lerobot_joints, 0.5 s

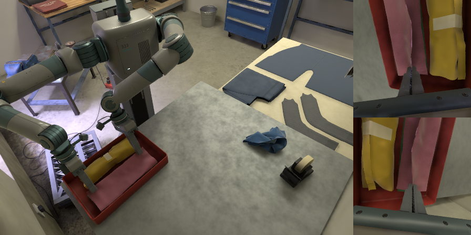R joints 103 79 -109 113 -100 60 -65, 588 -480 61, 42 9 -91, 89 19 42, 3. L joints 106 -22 -110 83 -95 78 28, 539 -247 62, 42 9 -91, -89 -19 -43, 3. Torso joints 657. Base. Camera 1130 -391 887, -58 35 -73, 56 83 -5
{"right_j1.pos": 103.2, "right_j2.pos": 79.3, "right_j3.pos": -108.9, "right_j4.pos": 112.8, "right_j5.pos": -100.5, "right_j6.pos": 60.2, "right_j7.pos": -65.4, "right_grip.pos": 2, "left_j1.pos": 106.0, "left_j2.pos": -22.2, "left_j3.pos": -109.7, "left_j4.pos": 82.7, "left_j5.pos": -94.9, "left_j6.pos": 77.6, "left_j7.pos": 27.9, "left_grip.pos": 2, "t1.pos": 657.1, "forward.pos": 0.0, "left.pos": 0.0, "turn_left.pos": 0.0}

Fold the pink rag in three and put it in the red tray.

{"right_j1.pos": 101.3, "right_j2.pos": 80.8, "right_j3.pos": -109.8, "right_j4.pos": 114.5, "right_j5.pos": -103.7, "right_j6.pos": 56.8, "right_j7.pos": -64.1, "right_grip.pos": 3, "left_j1.pos": 103.5, "left_j2.pos": -22.8, "left_j3.pos": -109.8, "left_j4.pos": 83.9, "left_j5.pos": -99.1, "left_j6.pos": 79.3, "left_j7.pos": 30.8, "left_grip.pos": 3, "t1.pos": 656.7, "forward.pos": -0.1, "left.pos": -0.1, "turn_left.pos": 0.0}
